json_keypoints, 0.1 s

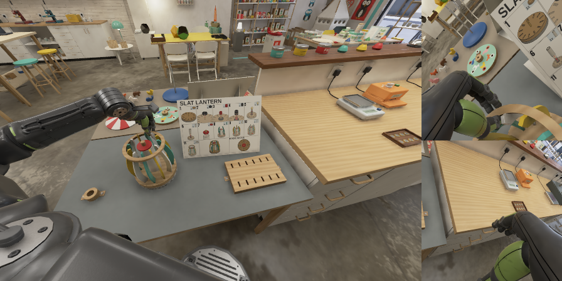R 350 -340 1197, 1 0 -100, 97 -25 1, 96, tips 15 -12 123, 21 106 124, 4 106 125, -13 107 122, -28 104 102. L 455 408 1005, -2 2 -100, -96 -28 1, 8, tips 14 -33 125, 24 -55 126, 5 -56 125, -10 -42 56, -22 -41 51. Base. Head 17 46. Camera 98 24 1412, 67 21 -72, 30 -96 0
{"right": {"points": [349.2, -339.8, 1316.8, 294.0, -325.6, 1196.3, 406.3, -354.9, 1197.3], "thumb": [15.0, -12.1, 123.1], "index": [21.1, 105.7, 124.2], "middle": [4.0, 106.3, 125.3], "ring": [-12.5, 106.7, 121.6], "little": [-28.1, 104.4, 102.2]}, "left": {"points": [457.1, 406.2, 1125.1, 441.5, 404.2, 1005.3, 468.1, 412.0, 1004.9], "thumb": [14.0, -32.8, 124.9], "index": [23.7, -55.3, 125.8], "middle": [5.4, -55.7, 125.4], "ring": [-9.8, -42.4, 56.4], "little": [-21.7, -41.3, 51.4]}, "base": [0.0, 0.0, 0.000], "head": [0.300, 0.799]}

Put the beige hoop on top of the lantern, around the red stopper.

{"right": {"points": [349.5, -339.7, 1316.8, 294.3, -325.4, 1196.3, 406.5, -354.8, 1197.3], "thumb": [14.9, -12.0, 123.1]}, "left": {"points": [458.1, 405.6, 1125.2, 440.6, 403.7, 1005.5, 470.5, 412.7, 1005.0], "thumb": [14.0, -29.7, 125.0], "index": [23.8, -58.2, 125.8], "middle": [5.4, -58.7, 125.4], "ring": [-9.9, -42.2, 56.3], "little": [-21.2, -40.8, 51.7]}, "base": [-0.2, 0.1, 0.000], "head": [0.298, 0.799]}
